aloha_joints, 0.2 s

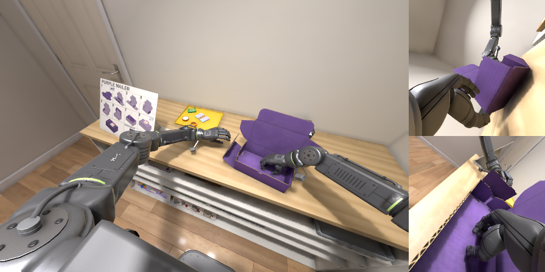R joints 70 40 -89 82 102 -45 -43, 551 -117 15, 0 0 -100, 29 96 1, 26, tips 13 19 104, 18 58 105, 4 58 105, -10 59 102, -23 61 91. L joints 64 32 -96 46 15 64 37, 618 110 62, 40 -74 -54, 11 62 -78, 44, tips 13 -11 104, 17 -67 105, 3 -68 105, -10 -68 102, -23 -69 92. Torso joints 753. Base. Camera 130 30 567, 67 26 -70, 37 -93 0
[1.123, 0.557, -1.677, 0.811, 0.270, 1.125, 0.639, 0.54, 0.013, -0.011, 0.104, 0.017, -0.067, 0.105, 0.003, -0.068, 0.105, -0.010, -0.068, 0.102, -0.023, -0.069, 0.092, 1.229, 0.704, -1.559, 1.430, 1.775, -0.793, -0.747, 0.33, 0.013, 0.019, 0.104, 0.018, 0.058, 0.105, 0.004, 0.058, 0.105, -0.010, 0.059, 0.102, -0.023, 0.061, 0.091, 0.753, 0.000, 0.000, 0.000]

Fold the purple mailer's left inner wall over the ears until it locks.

[1.123, 0.548, -1.678, 0.794, 0.270, 1.131, 0.644, 0.54, 0.013, -0.011, 0.104, 0.017, -0.067, 0.105, 0.003, -0.068, 0.105, -0.010, -0.068, 0.102, -0.023, -0.069, 0.092, 1.214, 0.692, -1.561, 1.407, 1.776, -0.788, -0.764, 0.33, 0.013, 0.020, 0.104, 0.017, 0.059, 0.106, 0.004, 0.058, 0.105, -0.010, 0.059, 0.102, -0.023, 0.060, 0.092, 0.752, 0.000, 0.000, 0.000]
